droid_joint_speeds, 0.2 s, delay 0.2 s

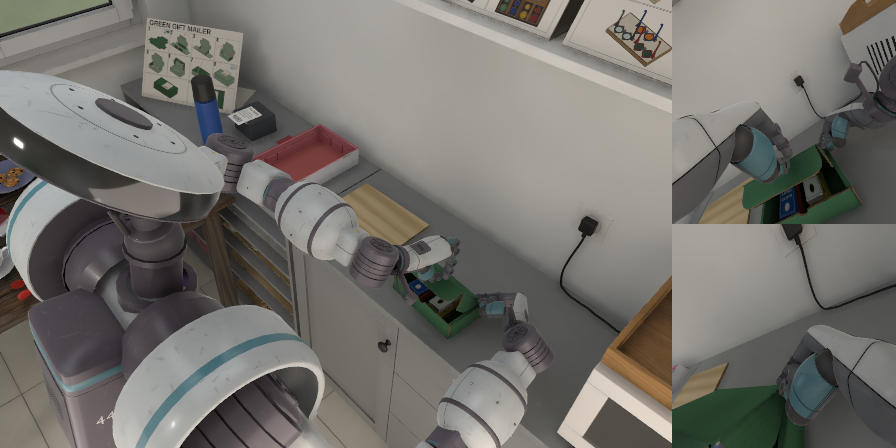R joints 30 12 -8 82 58 -56 27, 759 -74 846, -2 87 -49, 98 -9 -19, 0, tips 30 55 100, 26 60 154, 9 54 93. L joints 73 35 -90 118 1 -81 88, 654 -12 969, 40 -2 -92, -91 5 -40, 16, tips 18 -52 151, 31 -66 153, 6 -110 155. Torso joints 549. Base. Camera -77 -515 1958, 46 56 -69, 77 -64 -1

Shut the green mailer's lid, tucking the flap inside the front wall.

[-0.01, 0.00, 0.00, -0.02, 0.01, 0.01, -0.01, 1.00, 0.000, 0.000, 0.000, 0.000, 0.000, 0.000, 0.000, 0.000, 0.000, -0.29, -0.14, -0.36, 0.06, -1.10, -0.36, 0.24, 0.86, 0.000, 0.000, 0.000, 0.000, 0.000, 0.000, 0.000, 0.000, 0.000, 0.003, 0.000, 0.000, 0.00]
